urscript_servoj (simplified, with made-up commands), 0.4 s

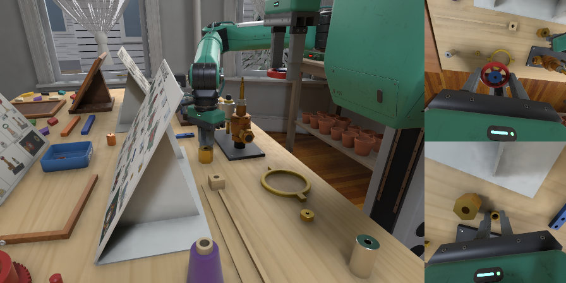R joints 84 37 -101 112 -99 78 -135, 483 -130 15, -1 0 -100, 52 -85 0, 20. L joints 114 39 -91 126 115 -91 87, 382 118 271, -1 0 -100, 0 -100 0, 59. Torso joints 527. Base. Camera 607 578 344, -18 -90 -40, -98 20 0
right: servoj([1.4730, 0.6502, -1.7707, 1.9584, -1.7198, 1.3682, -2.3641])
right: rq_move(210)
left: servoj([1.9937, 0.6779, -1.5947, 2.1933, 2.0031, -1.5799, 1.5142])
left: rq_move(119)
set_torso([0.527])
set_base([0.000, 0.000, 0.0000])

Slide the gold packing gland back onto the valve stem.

right: servoj([1.5688, 0.6640, -1.7267, 1.9924, -1.6134, 1.4344, -2.3635])
right: rq_move(255)
left: servoj([1.9952, 0.6780, -1.5934, 2.1926, 2.0051, -1.5811, 1.5140])
left: rq_move(142)
set_base([0.000, 0.000, 0.0003])
